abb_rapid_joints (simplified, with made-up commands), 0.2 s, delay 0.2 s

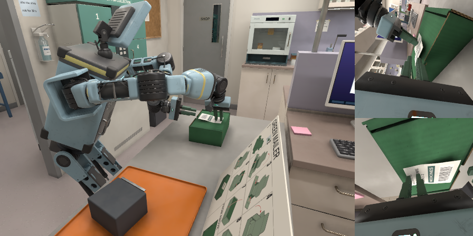R joints 126 24 -108 67 -65 62 -32, 654 -115 95, 17 34 -92, -93 36 -4, 13. L joints 126 -3 -121 110 13 -93 35, 534 -72 110, 98 -15 -15, -15 1 -99, 12. Torso joints 428. Base. Camera 452 -1061 506, 0 92 -40, 100 0 -1
T_ROB_R: MoveAbsJ [126.4,24.2,-108.0,67.3,-65.0,62.0,-31.7], v10, fine, tool0;
T_ROB_R: g_MoveTo 13.4;
T_ROB_L: MoveAbsJ [125.6,-2.6,-121.4,109.5,13.5,-93.4,35.3], v10, fine, tool0;
T_ROB_L: g_MoveTo 12.3;
Set_torso [427.8];
Set_base [0.0,0.0,0.0];

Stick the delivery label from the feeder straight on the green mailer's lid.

T_ROB_R: MoveAbsJ [125.7,23.8,-108.2,66.8,-65.1,61.8,-32.0], v40, fine, tool0;
T_ROB_R: g_MoveTo 13.3;
T_ROB_L: MoveAbsJ [129.3,0.5,-114.8,114.8,22.1,-92.9,30.5], v150, fine, tool0;
Set_base [0.0,-0.1,0.0];
